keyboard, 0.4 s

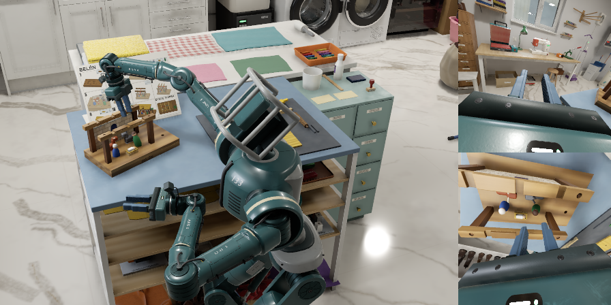R -405 1031 1851, 21 98 -6, 42 -4 91, 28. L -307 1038 1286, -100 0 6, 6 1 100, 30. Base. Camera 1225, 0 55 83, 100 0 0

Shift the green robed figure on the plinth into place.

R> a2 f1 w4 i1 e6 l1
